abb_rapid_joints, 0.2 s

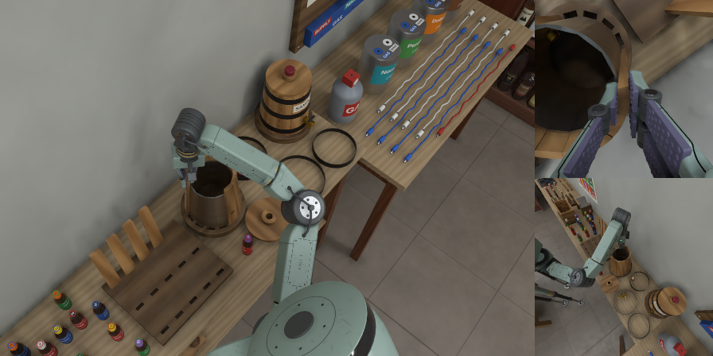R joints 35 110 -66 80 -70 112 -118, 736 90 191, 2 8 -100, 14 99 9, 10. Torso joints 611. Base. Camera -23 193 1496, 46 -21 -86, -33 -94 6
MoveAbsJ [35.4,110.4,-65.5,80.0,-69.8,111.8,-117.6], vmax, fine, tool0;
g_MoveTo 9.5;
Set_torso [611.4];
Set_base [0.0,0.0,0.0];

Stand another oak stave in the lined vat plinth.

MoveAbsJ [35.5,110.2,-65.6,80.5,-69.8,111.6,-117.3], vmax, fine, tool0;
g_MoveTo 0.0;
Set_base [0.1,-0.2,0.0];
